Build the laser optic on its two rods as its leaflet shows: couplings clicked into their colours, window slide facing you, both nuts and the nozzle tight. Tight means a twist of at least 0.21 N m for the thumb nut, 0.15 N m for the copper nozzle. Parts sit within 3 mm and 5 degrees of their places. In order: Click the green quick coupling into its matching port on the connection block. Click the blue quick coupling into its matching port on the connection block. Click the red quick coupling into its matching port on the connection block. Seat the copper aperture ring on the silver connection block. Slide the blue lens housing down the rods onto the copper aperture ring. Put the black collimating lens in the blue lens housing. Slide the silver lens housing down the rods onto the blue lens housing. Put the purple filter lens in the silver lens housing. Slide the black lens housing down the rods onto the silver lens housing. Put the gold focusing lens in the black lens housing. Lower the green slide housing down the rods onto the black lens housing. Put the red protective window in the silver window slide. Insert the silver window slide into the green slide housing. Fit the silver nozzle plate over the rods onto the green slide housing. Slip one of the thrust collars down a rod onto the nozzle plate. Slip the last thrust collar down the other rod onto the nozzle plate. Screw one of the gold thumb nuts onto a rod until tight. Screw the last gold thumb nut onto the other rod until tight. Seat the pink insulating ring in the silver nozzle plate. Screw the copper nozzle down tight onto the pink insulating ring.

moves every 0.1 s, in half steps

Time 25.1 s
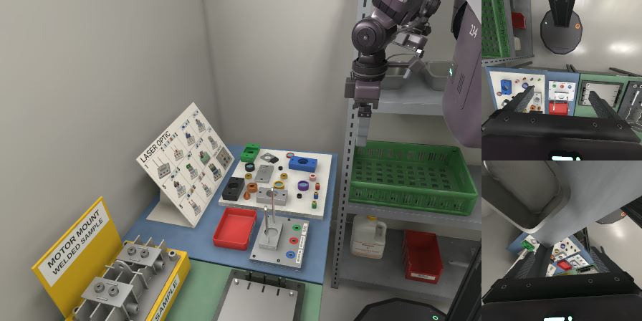C534 R616606523460591490557516419110e701541490 L557599416500600500467500406110e544494351

B471555461
B473552463
B476546466
B479539471
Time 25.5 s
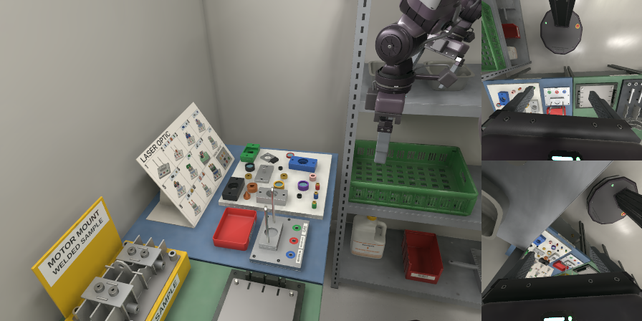C534 R633606500459591495548516414110e714541457 L562599400500600499457500410110e543494337

B484530478
B489519486
B496508495
B503504507
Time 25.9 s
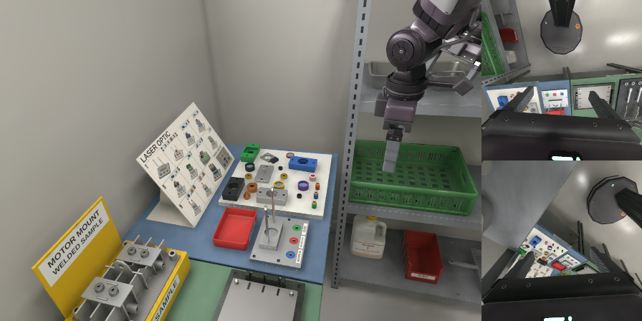C534 R637606491459591496545516412110e718541442 L564599393500600500454500411110e542494331

B512506523
B521511540
B528516554
B531520562
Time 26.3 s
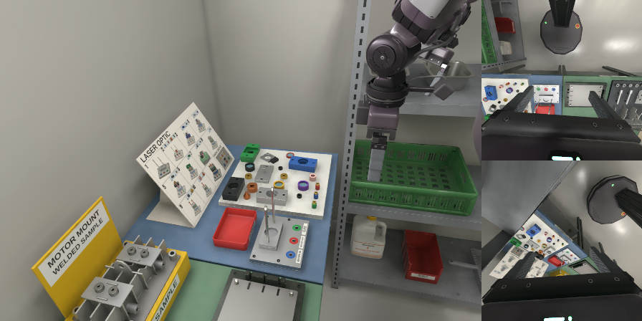C534 R610606492460591490556516419110e700541450 L550599385500600499466499406110e537494320

B533522565
B532521563
B528518555
B521513543
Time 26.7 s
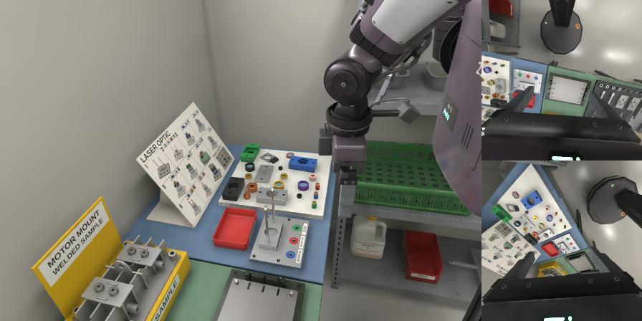C534 R570606482463591483570516430110e667541459 L530599366501600500484500401110e531494300

B513508527
B505503511
hold
hold
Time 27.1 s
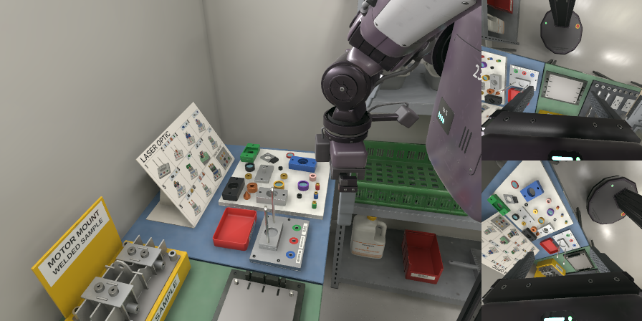C534 R566606480463591482572516432110e659541459 L529599363500600500487500401110e531494295

hold
hold
hold
hold
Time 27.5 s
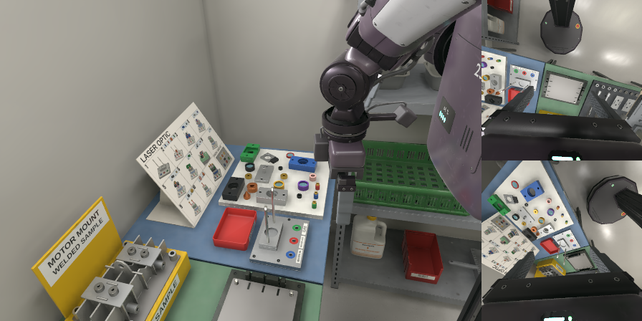C534 R565606480463591482572516432110e658541460 L529599363501600499487500401110e531494295

hold
hold
hold
E502503
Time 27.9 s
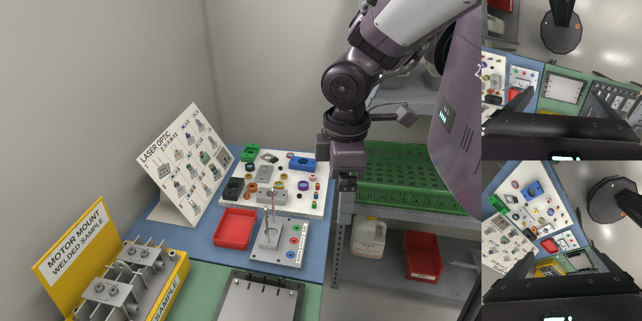C534 R566606480463591482572516432110e658541460 L529599363500600499487499401110e531494295

E517521
E542551
E570585
E591610
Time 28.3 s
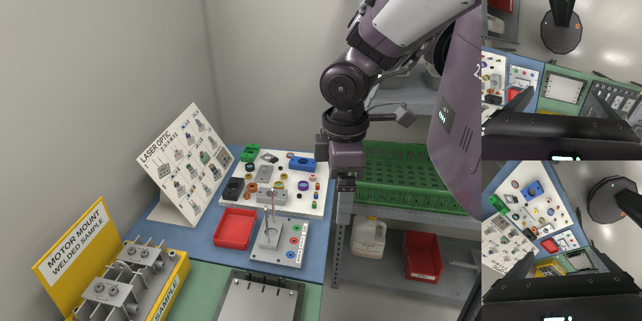C534 R565606480463591482572516432110e658541460 L529599363500600499487499401110e531494295

E600620
E594613
E573588
E544553
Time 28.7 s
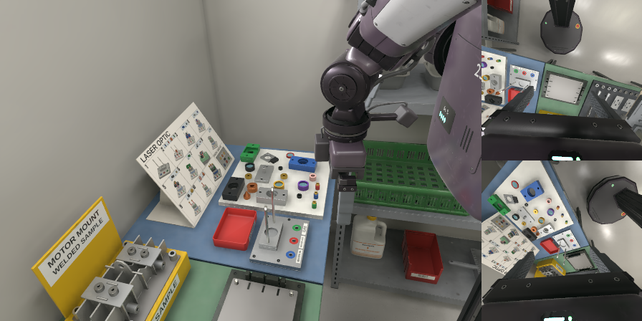C534 R565606480463591482572516432110e658541460 L529599363500600499487499401110e531494295

hold
hold
hold
hold
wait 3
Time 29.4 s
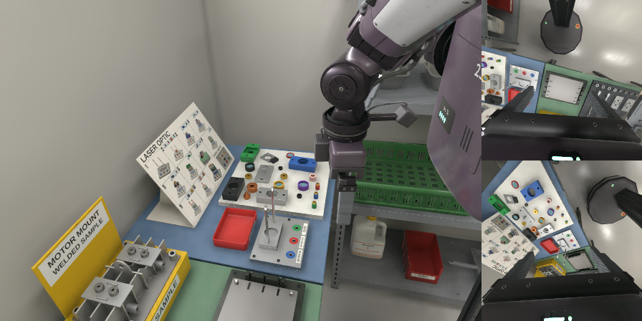C534 R565606480463591482572516432110e658541460 L529599363500600499487499401110e531494295

R500500497501498501500
R497500500506492503500
R494502500509484505500
R490506502513476507500
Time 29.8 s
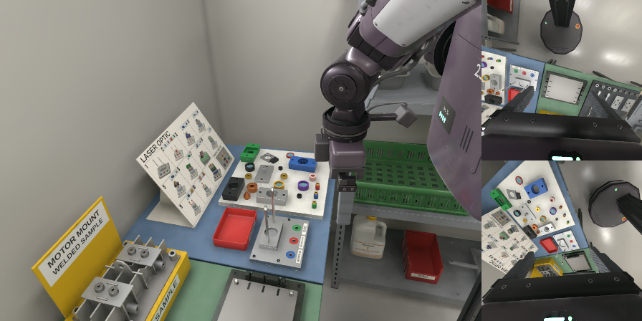C534 R564607481462591483577521440110e658541460 L529599363500600499487499401110e531494295

R486510506517470508500
R482512508520464511500
R479512508524458512500e490488510
R478514506527454512500e489484512
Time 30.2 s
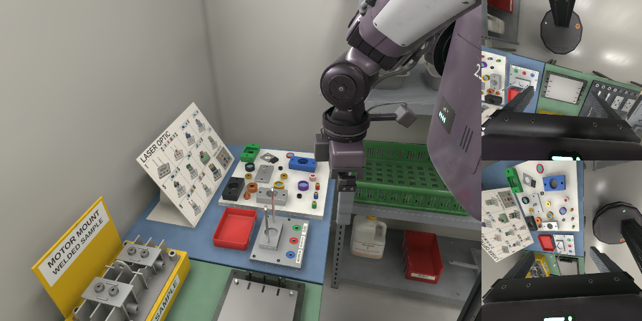C534 R559610483460590487589535469110e656539462 L529599364500600499487499401110e531494295

R476516508532448513500
R475516509534446513500
R472518509536444514500
R472518509539442514500
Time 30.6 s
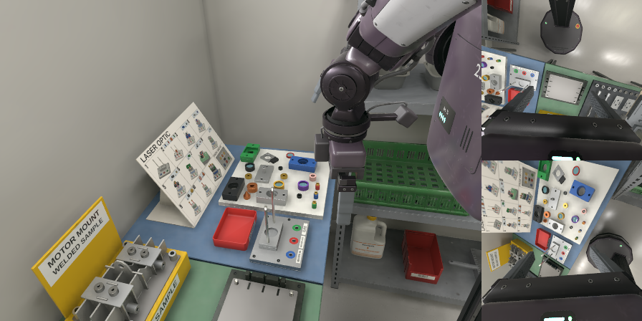C534 R554614485456589491589545511110e654537465 L529599363500600499487499401110e531494295

R473518508540442513500
R473518508541442511500
R476518508541442511500
R478516506540446510500
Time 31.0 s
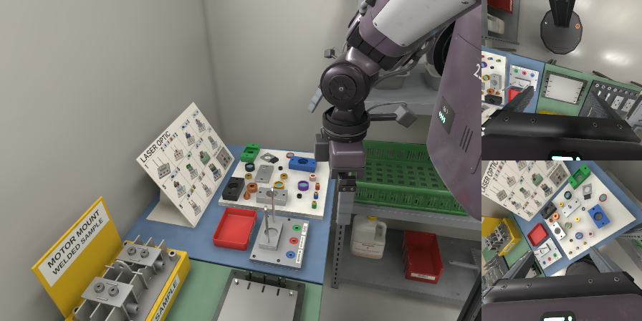C534 R547619488450586498564539566110e651535468 L529599363500600499487499401110e531494295

R479516505540450507500
R483516503538452506500
R485514505536456506500
R487512505531462505500
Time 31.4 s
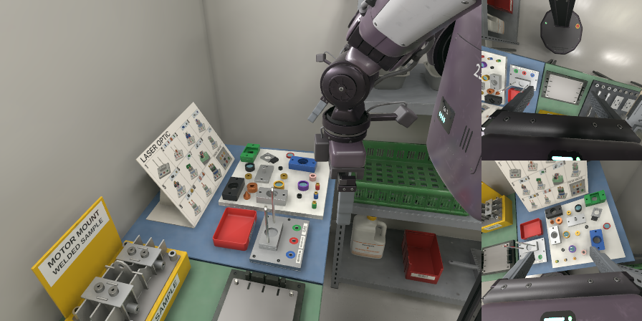C534 R543623489446584503535519592110e648534471 L529599363500600499487499401110e531494295

R492510503527468503500
R493508502524472503500
R494506500520478502500
R497504500516484501500
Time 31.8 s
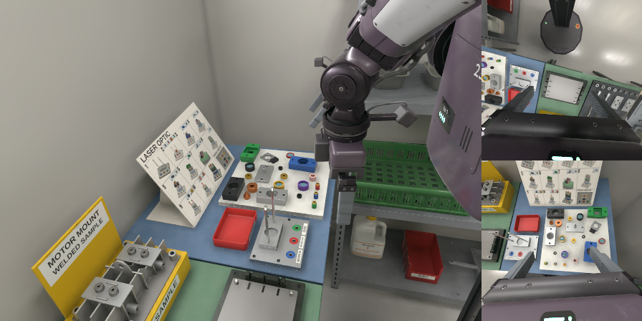C534 R541625490444582507516503599110e646533472 L529599363500600499487499401110e531494295

R499502499510490501500
hold
hold
hold
R503502497 L503504497
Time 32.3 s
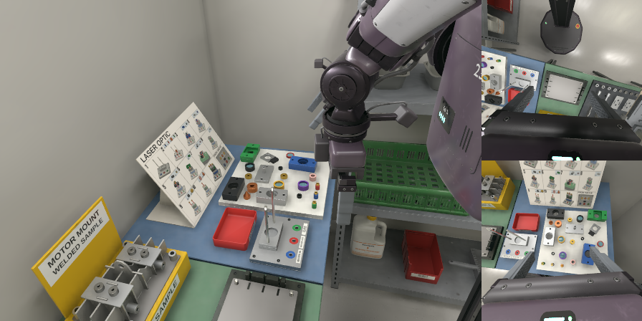C534 R540625490443582507513500599110e646533473 L529599363500600499487499401110e531494295

R503512497e496512502 L503514497e499516501
R501528499e496530502 L501530496e500534500
R501542499e497542503 L500544497e499544501
R501552499e495546506 L501552499e496546507
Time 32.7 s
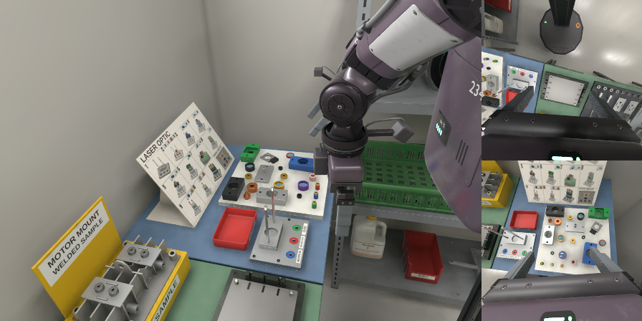C534 R540633490443582507513500599110e645538473 L529607363500600499487500401110e530500295

R503550497e496546504 L503550497e495546506
R503542497e497542503 L503542497e497542503
R503536497e499540501 L503538497e499540501
R503536497e499540501 L503538497e500540503
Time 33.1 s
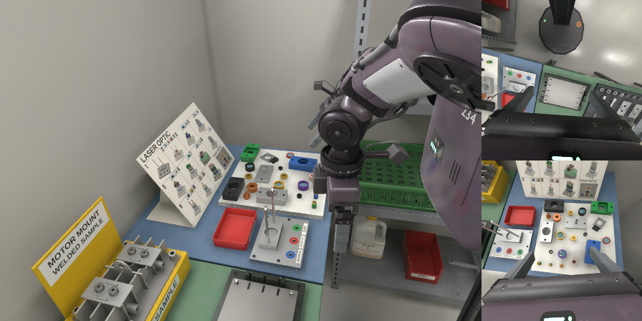C534 R541643490443582507513500599110e645547473 L529617363500600499487499401110e530510296

R501536499e499542501 L503538497e501540501
R501528499e501542499 L503530497e504538498
R501514499e503528497 L501514499e506524497
hold
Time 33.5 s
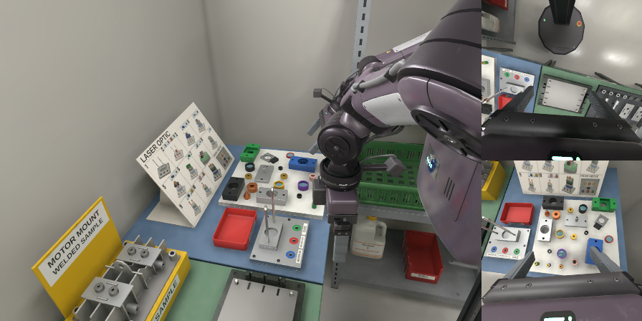C534 R540648491443582507513500599110e646555473 L529622364500600499487499401110e531518295

hold
hold
L503502497
R501500499500500500460
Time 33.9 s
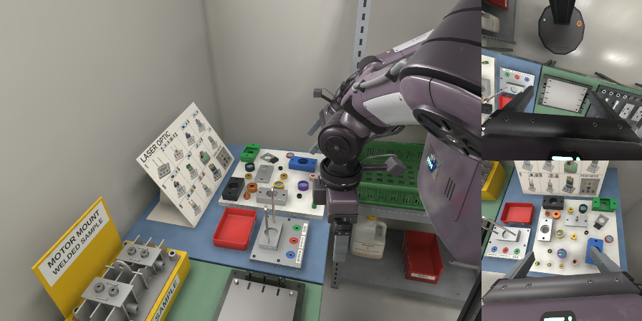C534 R540648490443582507513500599110e646555473 L529622363500600499487499401110e531517295

R501508490500500500460 L500500492
R501518479501502499460 L498500485
R500534465500506497500 L495500473
R498550455500508497500 L492500462
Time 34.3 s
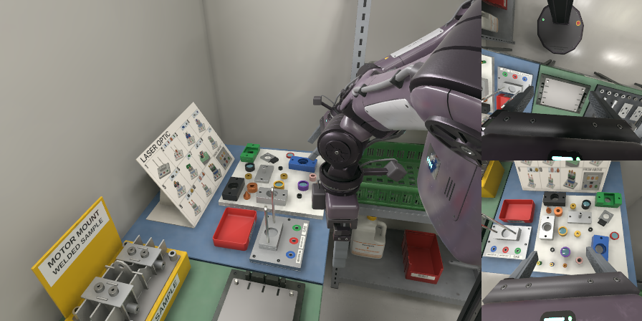C534 R540653486444583508515500599096e644556475 L528622361500600499487499401110e531518293

R498562446500510494460 L489498454
R498570438500510494460e453530541 L485498448
R498572435500510494460 L484500444
R498572435498512496460 L484500444
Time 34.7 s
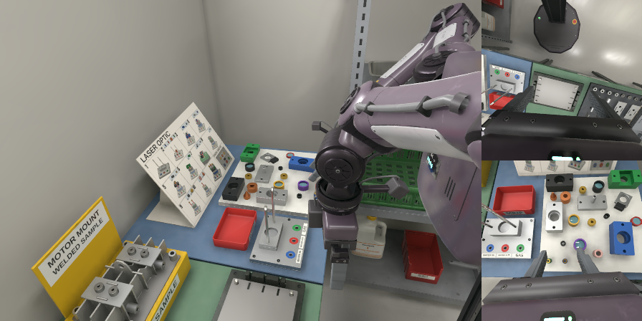C534 R539670472449585512524500597051e633562483 L524622349500600500487500401110e534519282

R499566442498510496469 L487500450
R498556449500508497500 L489500454
R499542460500506497500 L493500463e525494479
R503528473500504497500 L496500475e530480498
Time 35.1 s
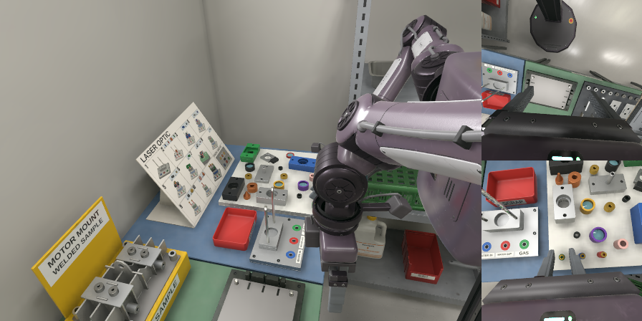C534 R538680463452586515529500596027e618569491 L522622341501600500487500401110e538520274

R505514486 L500498486e520482505
hold
R500498497500500500500 L501498499
R500498497
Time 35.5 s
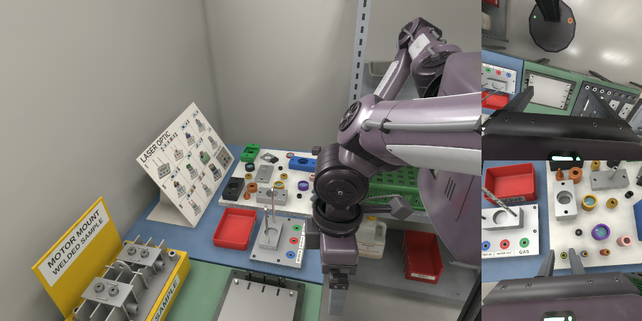C534 R539682462452587515530500595028e615570491 L522622339500600499487499401110e541518274

hold
hold
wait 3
L503500497
R499500499 L503500494
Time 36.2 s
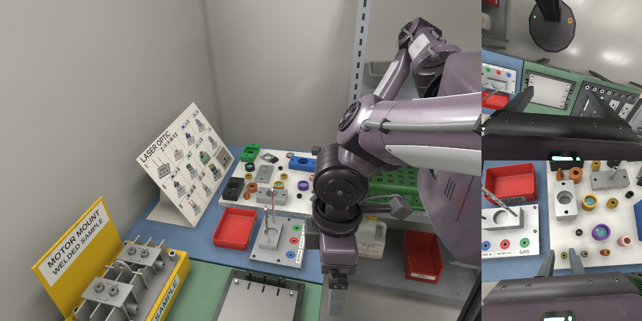C534 R539682462452587515530500595028e615570491 L521622339500600499487499401110e541518274

hold
L503498497
hold
hold
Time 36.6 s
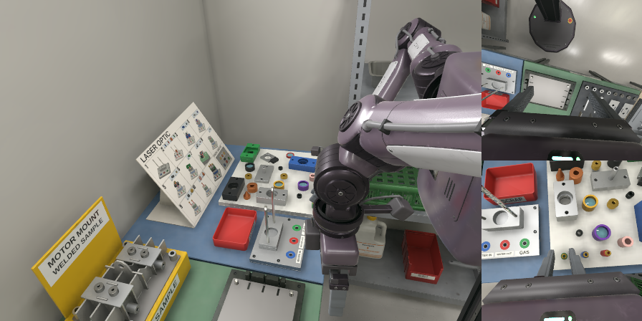C534 R538683462452587515530500595028e615570491 L522622339500600499487500401110e541518274

R503510503
R502522504
R503532503
R503536500
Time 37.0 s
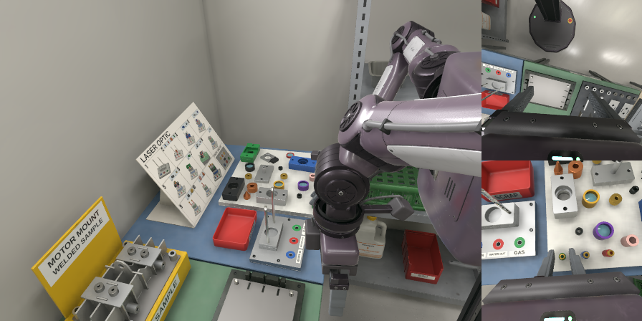C534 R539688463453587515530500595028e611572492 L522622339500600499487499401110e541518274

R501530499
R503522497
R503510497
hold
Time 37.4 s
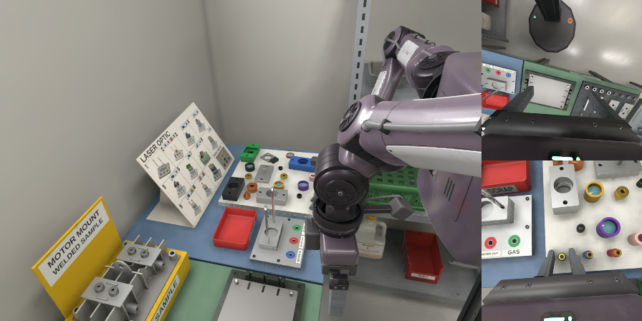C534 R538692462452587515530500595028e607575493 L522622339500600499487499401110e541518274

R501498499
R501498499500500500472
hold
hold
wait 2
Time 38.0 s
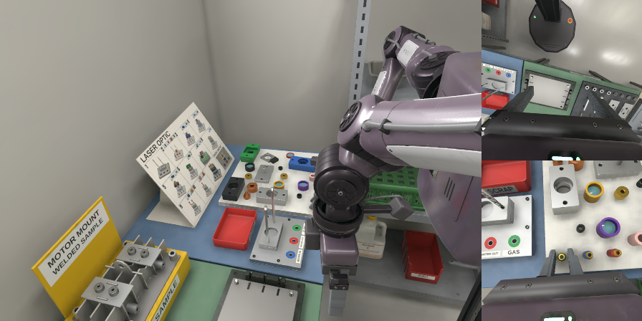C534 R538692463453587515530500595015e607575493 L522622339500600499487499401110e541518274

hold
hold
hold
R501482499
R501464499
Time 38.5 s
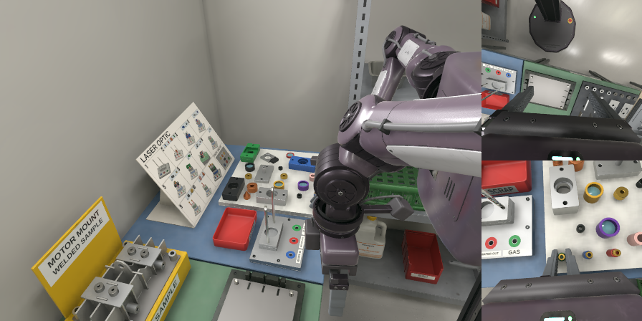C534 R538691463452587515530500595014e608574493 L522622339501600499487499401110e541518274

R501448496
R498440490500498500500
R485450478500490500500
R470470461500484500500
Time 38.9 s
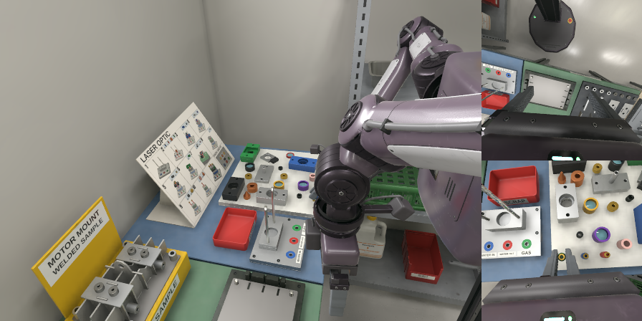C534 R537680460452587513527500596014e616570491 L522622339500600499487500401110e541518274

R457492446500478500500
R451508438500474500500
R451514438500472500500
R457514441500474500500
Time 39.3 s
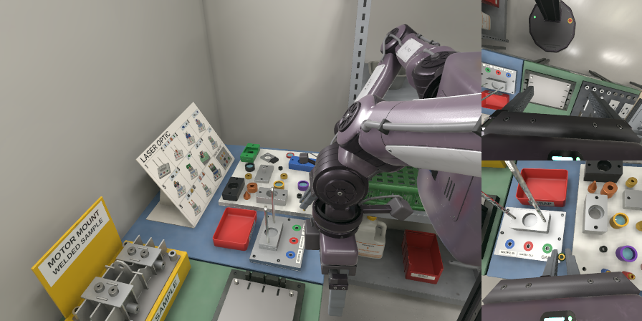C534 R526681448451587504508500600014e604575493 L521622339501600499487499401110e541518274

R466518449500478500500
R475524463500484500500
R488528478
R498524490499496501500
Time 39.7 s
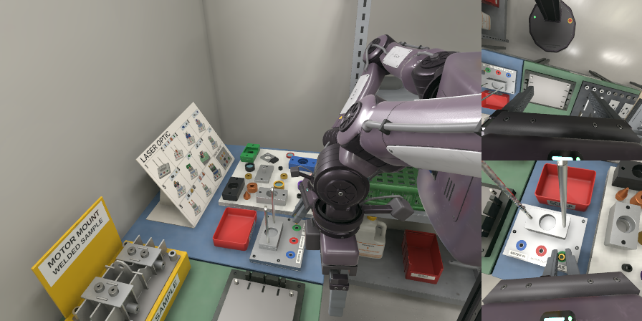C534 R520685440450587498496500600014e593581493 L522622339500600499487500401110e541518274

R501514496
R501504499501500501500
hold
hold
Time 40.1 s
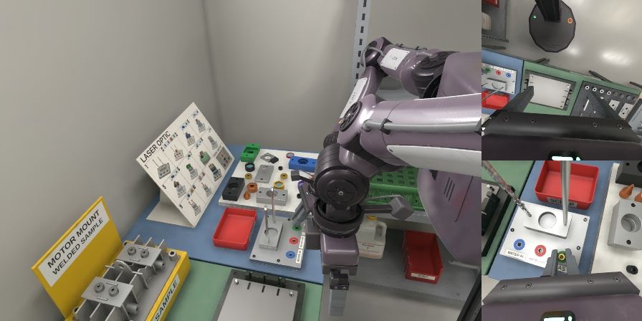C534 R520688440450587498496500600014e592582493 L522622339500600499487499401110e541518274

R501504499
R503512500
R503516500
R504516498
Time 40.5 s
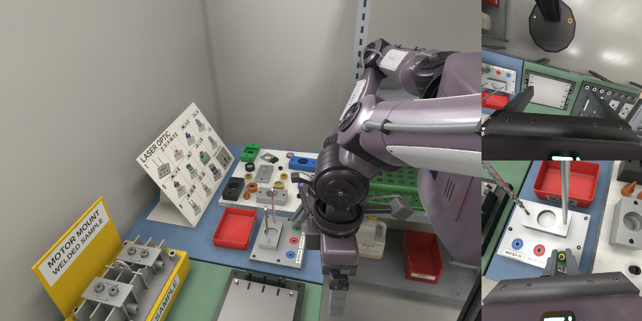C534 R520690440450587498496500600014e591583493 L522622339500600499487500401110e541518274

R504516498
R504516498
R504516498
R504520498
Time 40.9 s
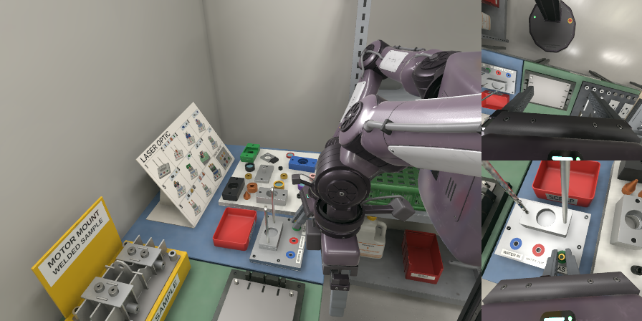C534 R520691440449586499496499600014e590583493 L522622339500600499487500401110e541518274

hold
hold
hold
hold
R503502500
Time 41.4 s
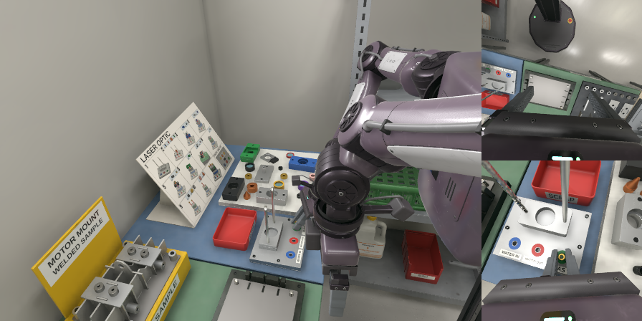C534 R520693440449586498496499600014e590584493 L522622339500600499487500401110e541518274

R501496499
R501494499
hold
hold
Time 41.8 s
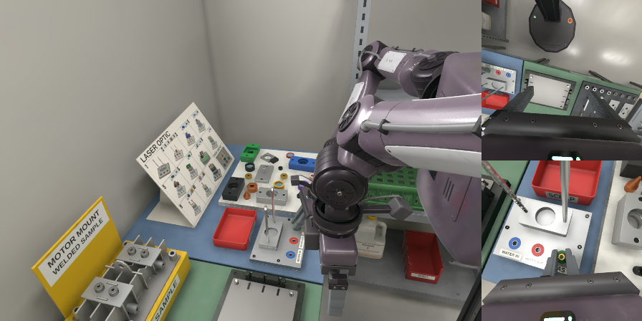C534 R520693440450587498496500600014e590584493 L521622339501600499487499401110e541518274

R501496499
R501498499500500500511
hold
hold
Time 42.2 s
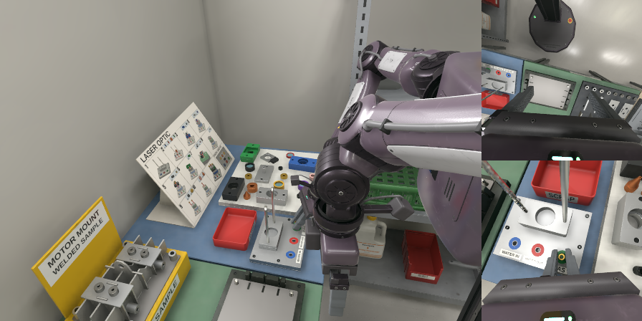C534 R520693440450587498496500600014e590584493 L522622339500600499487500401110e541518274

hold
hold
hold
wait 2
R503484497
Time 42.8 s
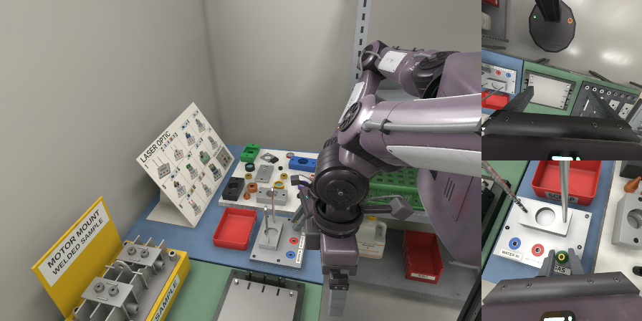C534 R520692440450587498496500600025e590584493 L522622339501600499487499401110e541518274

R503468500
R506458505500502500500
R512458514500506500503
R521470528500510500500
